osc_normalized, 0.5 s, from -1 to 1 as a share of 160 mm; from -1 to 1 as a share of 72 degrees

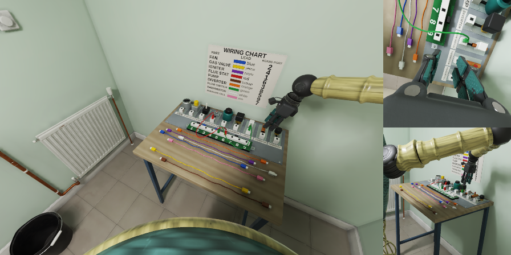R 711 -383 167, 10 21 -97, 90 -44 0, 38. Base. Camera 132 1 684, 72 2 -69, 3 -100 0

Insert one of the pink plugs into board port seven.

[-0.609, 0.263, 0.021, -0.345, 0.171, -0.002, 0.08, 0.000, 0.000, -0.001]
